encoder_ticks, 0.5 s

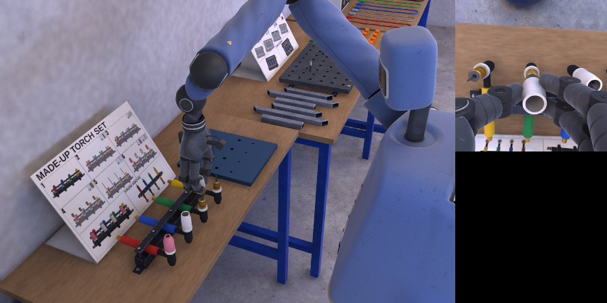R joints 128 12 -101 114 -70 34 100, 568 121 147, -2 2 -100, -8 100 2, 15, tips 0 -19 176, 15 18 178, -15 18 178. Torso joints 506. Base. Camera -79 963 998, 45 -68 -58, -86 -52 -5
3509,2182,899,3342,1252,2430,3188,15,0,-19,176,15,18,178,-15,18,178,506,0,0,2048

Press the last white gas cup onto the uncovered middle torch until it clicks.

3483,2179,884,3363,1272,2387,3207,0,0,2,167,15,1,171,-15,0,171,506,0,0,2048
